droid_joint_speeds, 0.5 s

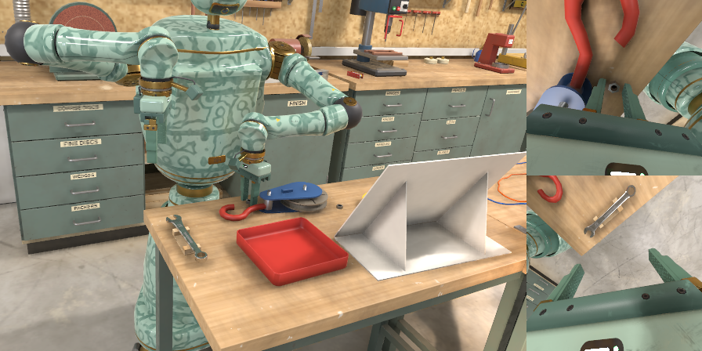R joints 132 62 -109 115 143 -112 28, 438 -296 244, 0 1 -100, 87 -50 0, 110. L joints 83 16 -99 117 101 -103 57, 336 15 13, 0 0 -100, -98 -20 0, 29. Torso joints 273. Base. Camera 1382 -643 622, -76 51 -40, 52 85 8

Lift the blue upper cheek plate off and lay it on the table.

[0.00, 0.00, 0.00, 0.00, 0.00, 0.00, 0.00, 0.00, 0.22, 0.07, 0.09, 0.12, 0.27, -0.06, -0.09, 0.73, 0.000, 0.000, 0.000, 0.000]
